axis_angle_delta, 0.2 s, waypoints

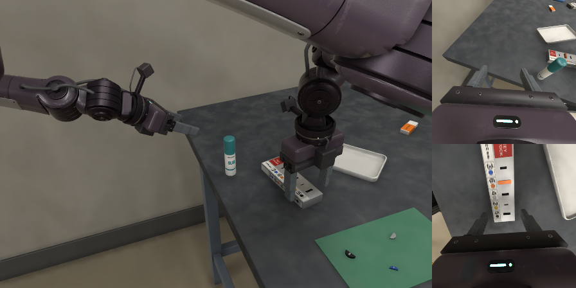R 384 -445 34, 0 0 -100, 67 -75 0, 74. L 496 -148 87, 63 -53 -58, -64 -77 0, 74. Camera -137 -425 478, 79 25 -55, 26 -96 -6

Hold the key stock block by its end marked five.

right position: 0.0 0.0 -1.7; gripper: 3.4
left position: 0.0 0.0 0.0
